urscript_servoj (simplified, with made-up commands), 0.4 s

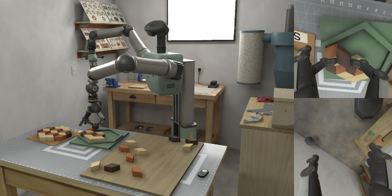R joints -10 137 2 93 -74 45 15, 445 -534 1273, 0 0 -100, 0 100 0, 126, tips 0 -75 145, 23 74 147, 0 74 147, -23 74 147. L joints 104 24 -113 95 -72 12 119, 549 120 1032, 0 0 -100, -76 65 0, 29, tips 0 26 129, 23 -85 142, 0 -21 130, -23 -91 139. Torso joints 835. Base. Camera 749 1695 1570, -32 -92 -23, -94 33 -2
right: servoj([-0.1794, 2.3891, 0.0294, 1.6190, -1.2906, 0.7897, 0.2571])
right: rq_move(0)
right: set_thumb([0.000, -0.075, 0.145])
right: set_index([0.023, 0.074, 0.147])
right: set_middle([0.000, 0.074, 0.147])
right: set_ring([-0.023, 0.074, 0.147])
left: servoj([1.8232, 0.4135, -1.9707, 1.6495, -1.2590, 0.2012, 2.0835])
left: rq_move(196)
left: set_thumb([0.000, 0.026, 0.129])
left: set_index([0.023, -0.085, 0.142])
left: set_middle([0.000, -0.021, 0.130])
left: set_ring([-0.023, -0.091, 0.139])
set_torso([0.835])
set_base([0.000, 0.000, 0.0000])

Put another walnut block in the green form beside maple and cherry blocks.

left: servoj([1.8142, 0.4146, -1.9718, 1.6429, -1.2523, 0.1989, 2.0770])
left: rq_move(225)
left: set_thumb([0.000, 0.024, 0.128])
left: set_index([0.023, -0.085, 0.141])
left: set_middle([0.000, -0.017, 0.129])
left: set_ring([-0.023, -0.093, 0.138])
set_base([0.000, 0.000, -0.0005])
